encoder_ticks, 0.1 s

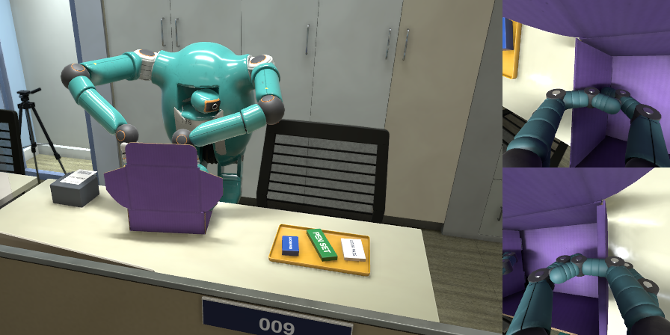R joints 100 51 -102 97 -107 39 -15, 550 -83 58, 32 27 -91, 10 -96 -25, 2, tips 0 -12 142, 12 -24 96, -12 39 145. L joints 90 35 -85 89 -122 92 -10, 534 124 56, 29 37 -88, 10 -93 -36, 8, tips 0 30 142, 12 23 98, -12 -12 143. Torso joints 451. Base. Camera 1747 442 762, -90 -13 -41, -15 99 2
3180,2628,887,3154,826,2492,1877,2,0,-12,142,12,-24,96,-12,39,145,3077,2451,1080,3065,664,3090,1931,8,0,30,142,12,23,98,-12,-12,143,451,0,0,2048

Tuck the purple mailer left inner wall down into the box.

3166,2620,886,3134,841,2474,1858,3,0,-12,142,12,-20,104,-12,36,145,3091,2400,1047,3004,663,3134,1917,0,0,30,142,12,16,109,-12,7,132,450,0,0,2048
